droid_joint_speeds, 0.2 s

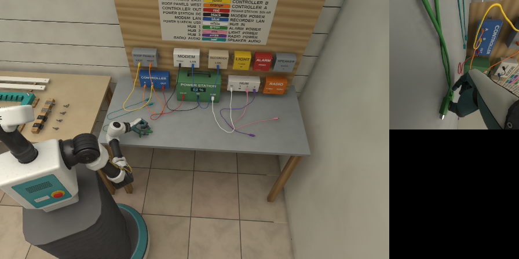R joints -3 14 94 -47 -78 22, 345 -475 830, -38 -68 -62, 86 -51 3, 16, tips 13 26 124, 15 69 125, 6 44 74, -10 40 66, -22 39 59. Torso joints 373. Base. Camera -683 -365 2168, 56 -23 -80, -37 -93 1

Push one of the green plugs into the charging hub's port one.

[0.00, 0.00, 0.00, 0.00, 0.00, 0.00, 0.90, 0.000, 0.010, 0.000, 0.000, -0.011, 0.000, 0.000, 0.000, 0.000, 0.000, 0.000, 0.000, 0.000, 0.000, 0.000, 0.000, 0.000, 0.000, 0.00]
